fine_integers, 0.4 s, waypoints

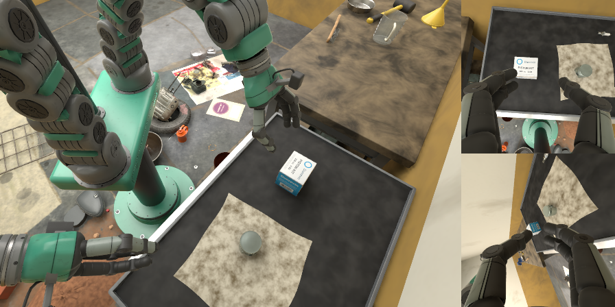R 342 -550 198, 84 18 -51, -50 -11 -86, 17, tips 0 -18 146, 12 17 147, -12 16 147. L 584 -306 205, 44 -32 -84, -58 -81 0, 66, tips 0 42 145, 12 -41 146, -12 -41 147. Camera 469 -631 606, 1 56 -83, 100 1 3
34217,-54953,19814,-17226,13902,-7933,1718,0,-1763,14564,1151,1691,14663,-1152,1639,14684,58382,-30647,20505,27171,-8740,8080,6579,0,4191,14516,1151,-4101,14649,-1152,-4094,14697

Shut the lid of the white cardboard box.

done
